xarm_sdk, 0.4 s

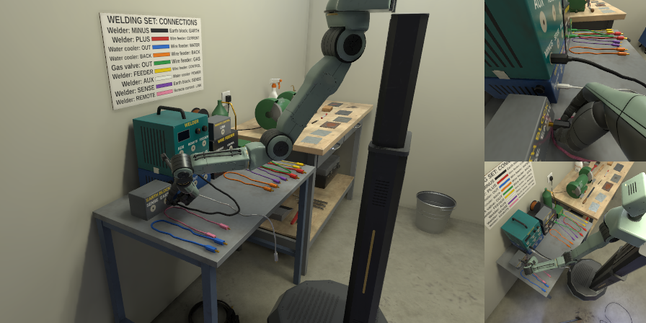R 623 296 844, 59 14 -79, -20 -93 -31, 7, tips 21 37 148, 22 72 150, 8 55 75, -13 52 67. Base. Camera -163 1213 1480, 43 -83 -37, -89 -46 0
arm.set_servo_cartesian([622.9, 295.8, 844.5, -158.5, -31.5, -23.9])
arm.set_gripper_position(53)
arm.move_thumb(21.3, 37.1, 148.4)
arm.move_index(21.9, 72.2, 150.2)
arm.move_middle(8.4, 54.5, 75.0)
arm.move_ring(-13.4, 51.9, 67.1)
base.move(0.0, 0.0, 0.0)

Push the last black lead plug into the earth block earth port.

arm.set_servo_cartesian([630.8, 296.0, 845.4, -158.1, -31.8, -24.2])
arm.set_gripper_position(0)
arm.move_thumb(26.0, 75.6, 131.3)
arm.move_index(29.1, 33.2, 130.1)
arm.move_middle(8.4, 54.5, 75.1)
arm.move_ring(-13.4, 51.8, 67.2)
